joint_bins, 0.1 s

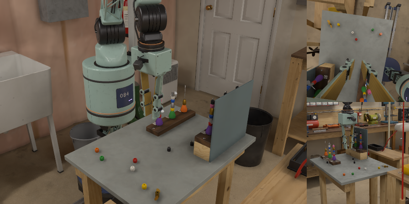R joints 27 30 114 2 37 61, 628 -304 159, -1 2 -100, -100 0 1, 29. Torso joints 147. Camera 1332 -1043 682, -62 66 -43, 73 69 1

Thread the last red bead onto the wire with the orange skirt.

133 133 123 128 128 123 43 128
